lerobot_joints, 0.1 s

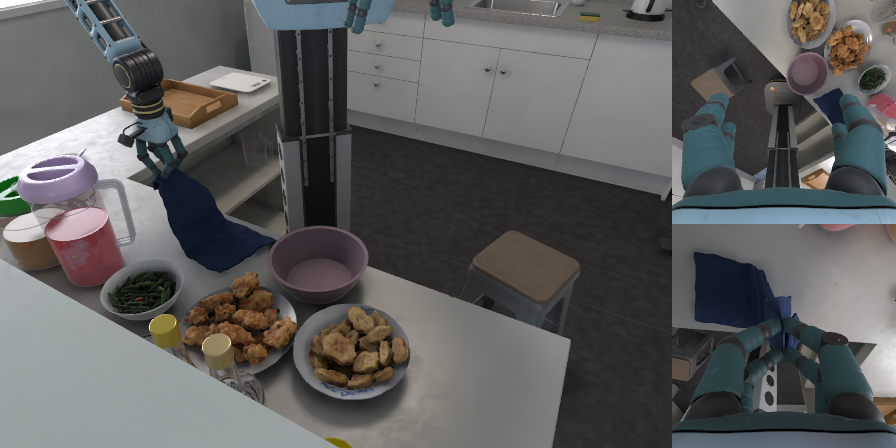R joints 30 109 -86 134 -117 45 -16, 185 -402 187, -8 0 -100, -60 -80 5, 0, tips 18 -9 131, 19 6 131, -19 7 129, -19 -8 129. L joints 115 7 -95 67 -67 98 -30, 495 -5 535, 0 0 -100, 0 -100 0, 112, tips 19 66 131, 19 -66 131, -19 -66 131, -19 66 131. Torso joints 902. Camera 1120 -270 678, -77 21 -60, 27 96 -1
{"right_j1.pos": 30.3, "right_j2.pos": 109.3, "right_j3.pos": -85.6, "right_j4.pos": 134.5, "right_j5.pos": -117.0, "right_j6.pos": 44.8, "right_j7.pos": -15.5, "right_grip.pos": 0, "right_thumb_x.pos": 18.3, "right_thumb_y.pos": -9.2, "right_thumb_z.pos": 130.8, "right_index_x.pos": 18.6, "right_index_y.pos": 5.8, "right_index_z.pos": 131.2, "right_middle_x.pos": -18.6, "right_middle_y.pos": 7.1, "right_middle_z.pos": 129.4, "right_ring_x.pos": -18.6, "right_ring_y.pos": -8.3, "right_ring_z.pos": 129.3, "left_j1.pos": 114.8, "left_j2.pos": 7.3, "left_j3.pos": -95.0, "left_j4.pos": 66.8, "left_j5.pos": -66.6, "left_j6.pos": 98.0, "left_j7.pos": -29.8, "left_grip.pos": 100, "left_thumb_x.pos": 18.6, "left_thumb_y.pos": 66.1, "left_thumb_z.pos": 131.0, "left_index_x.pos": 18.6, "left_index_y.pos": -66.1, "left_index_z.pos": 131.0, "left_middle_x.pos": -18.6, "left_middle_y.pos": -66.1, "left_middle_z.pos": 131.0, "left_ring_x.pos": -18.6, "left_ring_y.pos": 66.1, "left_ring_z.pos": 131.0, "t1.pos": 901.8}

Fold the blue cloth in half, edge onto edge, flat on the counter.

{"right_j1.pos": 27.1, "right_j2.pos": 108.0, "right_j3.pos": -91.2, "right_j4.pos": 128.3, "right_j5.pos": -124.1, "right_j6.pos": 38.0, "right_j7.pos": -14.1, "right_grip.pos": 0, "right_thumb_x.pos": 18.2, "right_thumb_y.pos": 16.3, "right_thumb_z.pos": 116.2, "right_index_x.pos": 18.6, "right_index_y.pos": -31.8, "right_index_z.pos": 101.4, "right_middle_x.pos": -18.6, "right_middle_y.pos": 1.7, "right_middle_z.pos": 127.0, "right_ring_x.pos": -18.6, "right_ring_y.pos": -1.4, "right_ring_z.pos": 126.4, "left_j1.pos": 114.8, "left_j2.pos": 7.3, "left_j3.pos": -95.0, "left_j4.pos": 66.8, "left_j5.pos": -66.7, "left_j6.pos": 98.0, "left_j7.pos": -29.9, "left_grip.pos": 100, "left_thumb_x.pos": 18.6, "left_thumb_y.pos": 66.1, "left_thumb_z.pos": 131.0, "left_index_x.pos": 18.6, "left_index_y.pos": -66.1, "left_index_z.pos": 131.0, "left_middle_x.pos": -18.6, "left_middle_y.pos": -66.1, "left_middle_z.pos": 131.0, "left_ring_x.pos": -18.6, "left_ring_y.pos": 66.1, "left_ring_z.pos": 131.0, "t1.pos": 901.8}
